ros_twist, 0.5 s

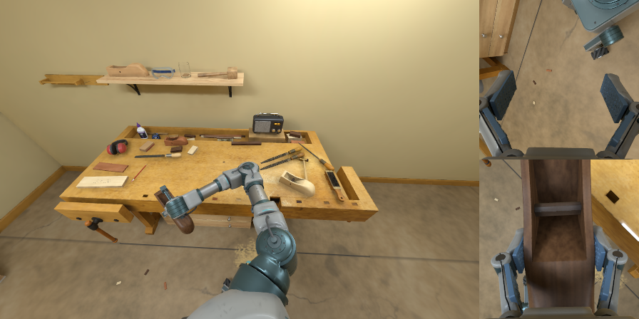R 519 -203 1074, 59 -10 -80, -18 -98 -1, 66. L 104 236 813, 24 -52 -82, -73 46 -51, 94. Base. Head -55 45. Camera 34 -69 1792, 40 -58 -70, -82 -57 0

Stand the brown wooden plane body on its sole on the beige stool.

right_twist: {linear: {x: 0.000, y: -0.002, z: 0.000}, angular: {x: 0.00, y: 0.00, z: 0.00}}
right_gripper: {position: 0.056}
left_twist: {linear: {x: 0.000, y: -0.002, z: 0.000}, angular: {x: 0.00, y: 0.00, z: 0.00}}
left_gripper: {position: 0.094}
cmd_vel: {linear: {x: -0.134, y: -0.001}, angular: {z: -0.557}}
head: {pan: 0.00, tilt: 0.00}
